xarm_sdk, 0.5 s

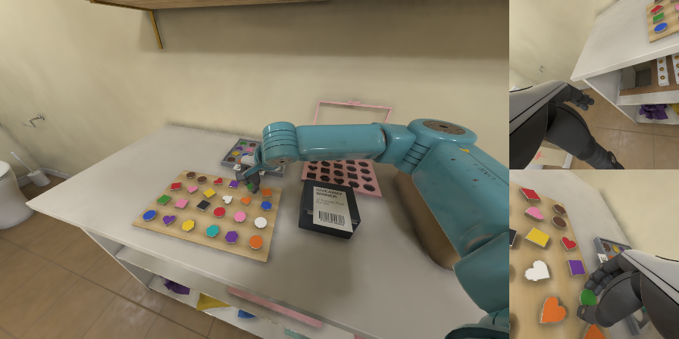R 566 -180 24, 2 0 -100, 100 1 2, 26, tips 15 25 124, 24 65 125, 6 66 125. L 418 363 84, 0 0 -100, -100 0 0, 96, tips 15 12 123, 21 -106 124, 4 -106 125. Base. Head -24 38. Camera 217 -35 380, 72 -32 -62, -41 -91 0
right.set_servo_cartesian([566.2, -180.4, 23.6, 178.8, -0.2, 90.6])
right.set_gripper_position(228)
right.move_thumb(15.2, 25.0, 124.4)
right.move_index(23.9, 65.0, 125.2)
right.move_middle(6.3, 66.4, 125.5)
left.set_servo_cartesian([417.8, 363.2, 83.6, -179.9, -0.1, -90.0])
left.set_gripper_position(850)
left.move_thumb(15.1, 11.9, 123.1)
left.move_index(21.2, -105.6, 124.3)
left.move_middle(4.1, -106.2, 125.3)
base.move(0.0, 0.0, 0.0)
head.move(-24.1, 38.1)

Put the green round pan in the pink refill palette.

right.set_servo_cartesian([572.5, -198.8, 44.8, 178.7, -0.2, 90.6])
right.set_gripper_position(96)
right.move_thumb(15.4, 29.6, 123.8)
right.move_index(23.1, 62.7, 124.9)
right.move_middle(6.3, 63.4, 124.5)
base.move(0.0, 0.1, 0.0)
head.move(-23.9, 38.0)
